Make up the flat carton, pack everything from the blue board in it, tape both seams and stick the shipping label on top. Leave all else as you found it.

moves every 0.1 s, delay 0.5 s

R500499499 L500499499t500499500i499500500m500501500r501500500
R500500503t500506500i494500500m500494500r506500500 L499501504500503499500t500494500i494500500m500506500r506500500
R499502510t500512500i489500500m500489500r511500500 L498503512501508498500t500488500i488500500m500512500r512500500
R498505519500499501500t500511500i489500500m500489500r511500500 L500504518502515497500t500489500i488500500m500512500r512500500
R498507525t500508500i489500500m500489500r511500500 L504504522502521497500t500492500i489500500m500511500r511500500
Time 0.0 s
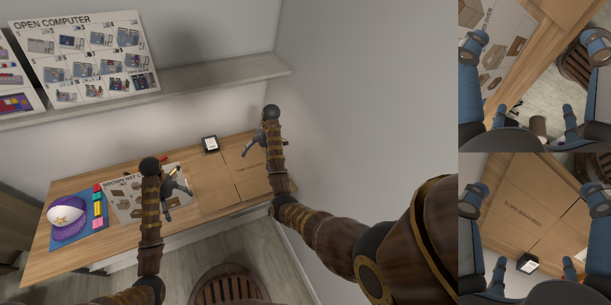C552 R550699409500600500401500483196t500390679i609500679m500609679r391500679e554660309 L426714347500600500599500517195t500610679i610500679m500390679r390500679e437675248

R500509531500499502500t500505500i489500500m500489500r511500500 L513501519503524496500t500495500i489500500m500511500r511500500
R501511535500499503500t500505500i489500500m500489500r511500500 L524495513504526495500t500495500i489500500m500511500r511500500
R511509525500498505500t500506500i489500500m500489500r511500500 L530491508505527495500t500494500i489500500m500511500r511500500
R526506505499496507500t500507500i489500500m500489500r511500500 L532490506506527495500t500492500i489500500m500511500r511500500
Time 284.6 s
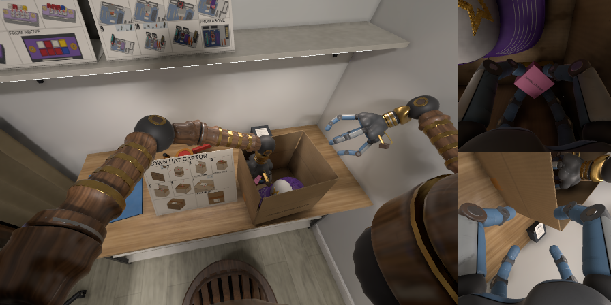C552 R621646382430571511462450578099t500440679i559500679m500559679r440500679e660605270 L536706369497600504449502414049t500534679i535500679m500465679r466500678e447592340

hold
L499500498t501492497i488500496m502511496r509500497
Lt500497499i496500499m501504499r503500499
Lt500501500i501500500m500499500r499500500
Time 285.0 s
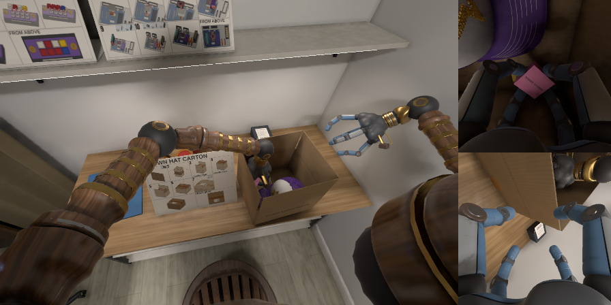C552 R621646382430571511462450578099t500440679i559500679m500559679r440500679e659605270 L536712369497600504449502414049t500534679i535500679m500465679r466500679e448596338

Lt500501500i501500500r499500500
Lt500502500i502500500m500499500r498500500
Lt500502500i502500500m500498500r498500500
Lt500506500i506500500m500495500r494500500
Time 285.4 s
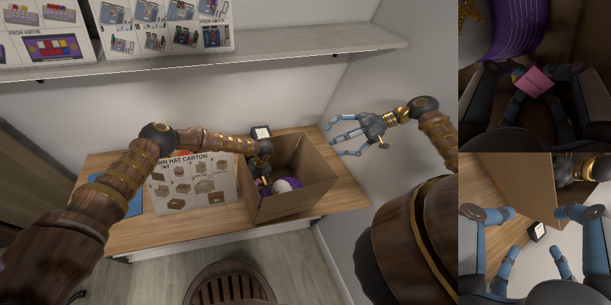C552 R621646382430571511462450578099t500440679i559500679m500559679r440500679e660605270 L536713369497600504449502414049t500534679i535500679m500465679r465500679e448596338

Lt500508500i507500500m500492500r493500500
Lm500494500
hold
hold
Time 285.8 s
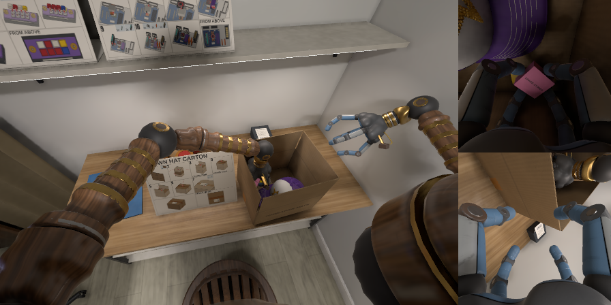C552 R621646382430571511462450578099t500440679i559500679m500559679r440500679e660605270 L536713369497600504449502414054t500537679i537500679m500463679r463500679e448596338

hold
hold
hold
L499497499
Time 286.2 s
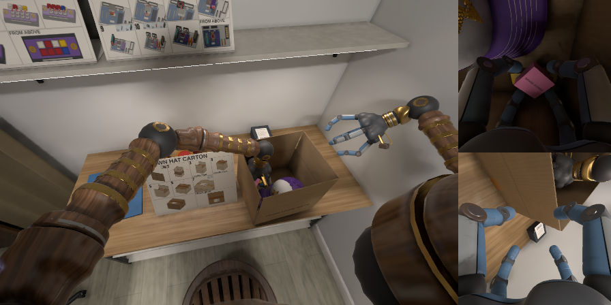C552 R621646382430571511462450578099t500440679i559500679m500559679r440500679e660605270 L536713369497600504449502414070t500545679i544500679m500456679r456500679e448596338

L499487499e501493502
L499474499e499484505
L500459499e494476506
L500446499e493471507
L499438499e494466507
L499435499e492466505
L499434499e494465504
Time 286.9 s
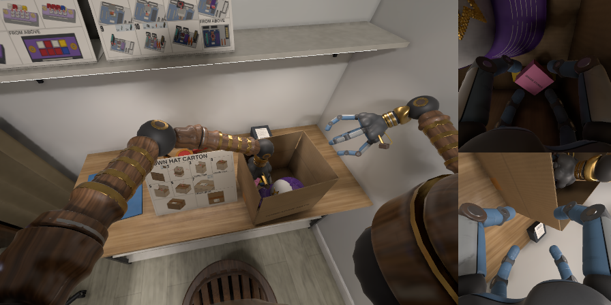C552 R621646382430571511462450578099t500440679i559500679m500559679r440500679e660605270 L536709369497600504449502414070t500545679i544500679m500455679r456500679e448595339

L500434499e497463503
L500433500e497466502
L497433499e496467500
L485438498e488468499
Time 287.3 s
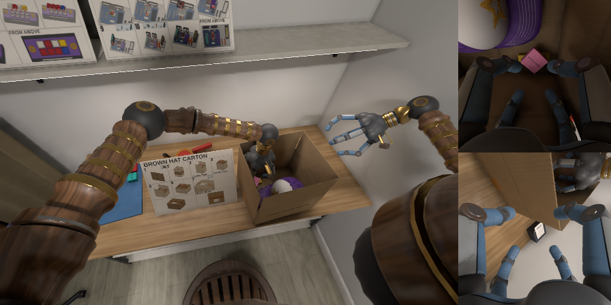C552 R621646382430571511462450578099t500440679i559500679m500559679r440500679e660605270 L536685369497600505449503414070t500545679i544500679m500455679r456500679e443581342

L471447498e476470497
L453465498e459478494
L439483498499501500500e447488491
L433494498e443494488
